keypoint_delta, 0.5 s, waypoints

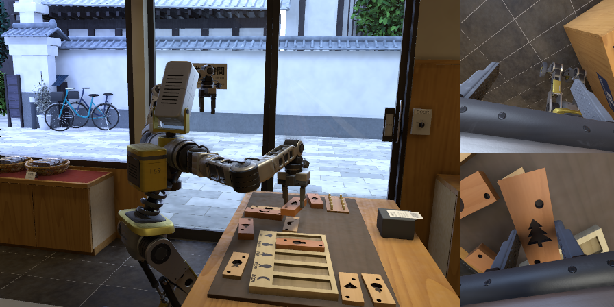R 243 456 1431, 6 100 -1, 89 -5 -45, 51. L -121 183 2176, 0 100 0, 55 0 -83, 110. Base. Camera 1403, 0 19 98, 100 -2 0

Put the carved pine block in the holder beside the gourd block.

R490499355535500511463499466 L500500500 B500500500
